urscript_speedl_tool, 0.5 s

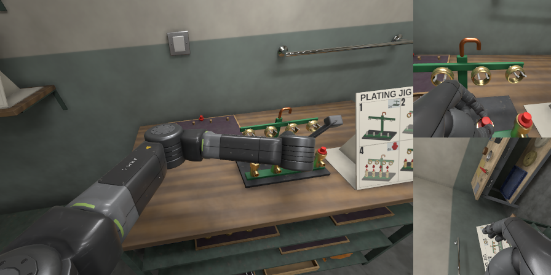R 412 -21 75, 16 -10 98, 90 43 -10, 96, tips 15 -12 123, 21 106 124, 4 106 125, -13 107 122, -28 104 102. L 278 397 417, 62 76 20, 27 3 -96, 3, tips 17 -33 124, 16 -57 125, 7 -45 63, -10 -42 56, -22 -42 51. Base. Head 33 32. Camera 1319, -4 61 79, 100 6 0

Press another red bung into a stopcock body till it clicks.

speedl(in_tool([-0.001, 0.002, 0.004, 0.00, 0.00, 0.00]), a=5) # right
rq_move(0) # right
set_thumb([0.000, 0.000, 0.000]) # right
set_index([0.000, 0.000, 0.000]) # right
set_middle([0.000, 0.000, 0.000]) # right
set_ring([0.000, 0.000, 0.000]) # right
set_little([0.000, 0.000, 0.000]) # right
speedl(in_tool([0.023, -0.003, -0.022, 0.00, 0.00, 0.00]), a=5) # left
rq_move(243) # left
set_thumb([0.001, 0.030, 0.008]) # left
set_index([-0.003, -0.025, 0.008]) # left
set_middle([0.000, 0.000, 0.000]) # left
set_ring([0.000, 0.000, 0.000]) # left
set_little([0.000, 0.000, 0.000]) # left
set_base([0.000, 0.000, 0.000])
set_head([0.00, 0.00])
